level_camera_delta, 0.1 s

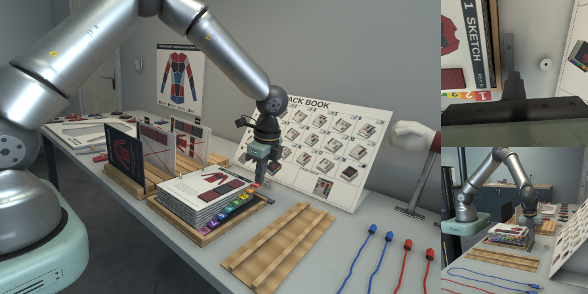R 136 297 616, 2 99 13, 61 -11 79, 0. Camera 349, 3 33 95, 100 -8 0

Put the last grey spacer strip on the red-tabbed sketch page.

R492516502487508503501
